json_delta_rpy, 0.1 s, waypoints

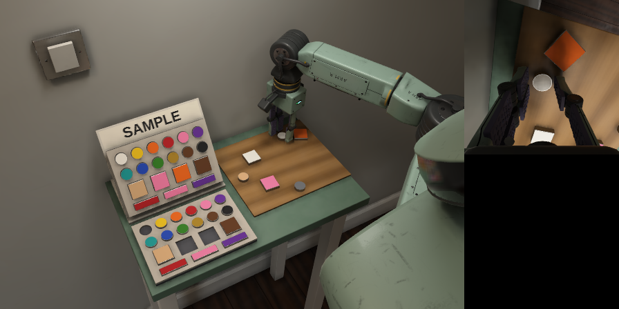R 748 -188 30, 0 0 -100, -98 -20 0, 34. Base. Camera 63 354 833, 61 -35 -72, -51 -86 -1

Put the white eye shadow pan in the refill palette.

{"arm": {"position": {"x": -0.1, "y": 0.6, "z": -1.8}, "rotation": {"roll": 0.2, "pitch": -0.2, "yaw": 0.4}}, "base": {"forward": 0.5, "left": 0.0, "turn_left": 0.0}}
